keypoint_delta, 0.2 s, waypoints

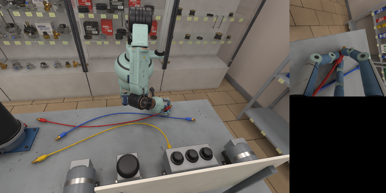R 170 610 571, 68 60 43, 71 -39 -58, 14, tips 0 -4 143, 15 9 147, -16 18 149. Base. Camera 1480, 5 68 73, 100 -7 0

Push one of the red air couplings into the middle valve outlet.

R497485504519494478497506492t500510494i500500500m518479488 B500500500
